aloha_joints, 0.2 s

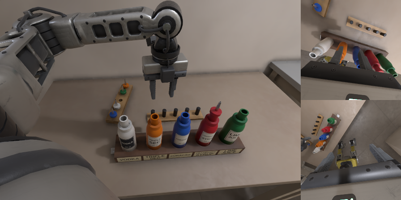R joints 158 27 -125 84 -34 102 -136, 371 -159 1302, 0 0 -100, 0 -100 0, 110. L joints 85 55 -79 115 -90 97 -74, 398 215 1000, 0 -1 -100, 71 -70 1, 46. Torso joints 430. Base. Head 36 45. Camera 106 48 1306, 57 42 -71, 59 -81 0
[1.483, 0.955, -1.379, 2.009, -1.565, 1.694, -1.296, 0.42, 2.757, 0.472, -2.185, 1.463, -0.596, 1.789, -2.378, 1.00, 0.430, 0.000, 0.000, 0.000, 0.629, 0.785]

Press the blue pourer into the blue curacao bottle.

[1.411, 1.145, -1.387, 2.065, -1.609, 1.634, -1.433, 0.42, 2.758, 0.472, -2.185, 1.462, -0.597, 1.789, -2.378, 1.00, 0.430, 0.000, 0.000, 0.000, 0.627, 0.784]
